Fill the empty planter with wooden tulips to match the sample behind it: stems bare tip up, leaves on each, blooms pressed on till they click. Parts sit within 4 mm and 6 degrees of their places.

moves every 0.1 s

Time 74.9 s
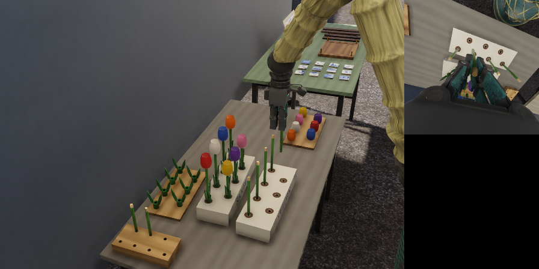C532 R557680553500600500462500408008e579539467

R501546500e487511534
R500551500e486514538
R500550500e488516540
R501541499e490515534
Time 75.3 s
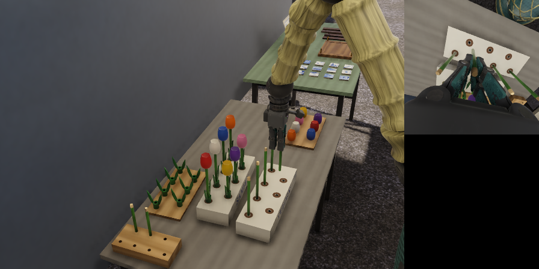C532 R557702553500600500462500408008e573545483

R501531499
R500521499
R500513499
R500505499
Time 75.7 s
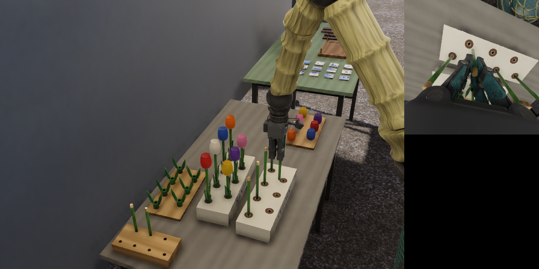C532 R557711553500600500462500408008e571549492

hold
hold
hold
R500500500
hold
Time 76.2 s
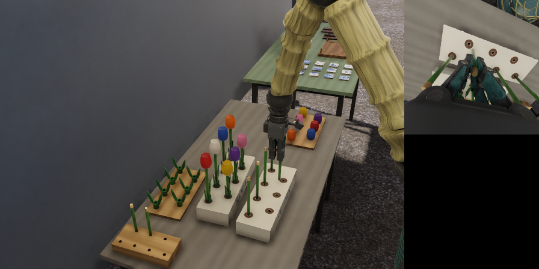C532 R557711553500600500462500408008e571550493

hold
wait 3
R503500501
R505500502
R505501502
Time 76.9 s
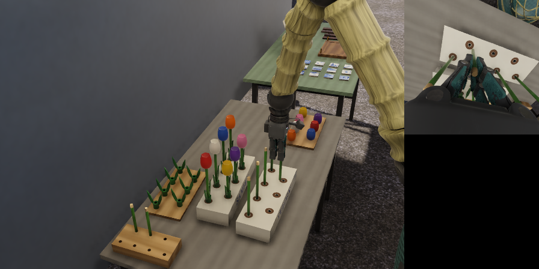C532 R558711553500600500462500408008e572550494

R504501502
R504501502
R505501503
R505501503
